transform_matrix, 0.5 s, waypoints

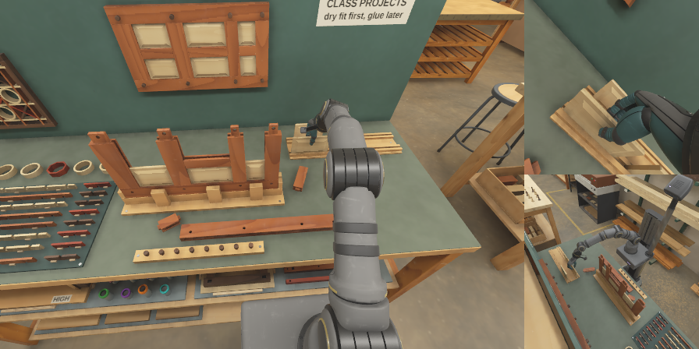R 679 -85 925, 0 0 -100, 100 -1 0, 10, tips 13 28 105, 20 51 105, 5 50 106. Base. Head -5 48. Camera 19 152 1493, 67 -6 -74, -9 -100 0
matrix: 0.009 1.000 0.003 0.679 1.000 -0.009 0.000 -0.085 0.000 0.003 -1.000 0.925; gripper: 0.010; thumb: 0.013 0.028 0.105; index: 0.020 0.051 0.105; middle: 0.005 0.050 0.106
base: 0.000 0.000 0.000
head: -0.086 0.839

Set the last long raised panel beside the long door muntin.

matrix: 0.001 1.000 -0.004 0.670 1.000 -0.001 0.001 -0.074 0.001 -0.004 -1.000 0.975; gripper: 0.000; thumb: 0.014 0.043 0.100; index: 0.019 0.044 0.103; middle: 0.005 0.043 0.102
head: -0.088 0.839
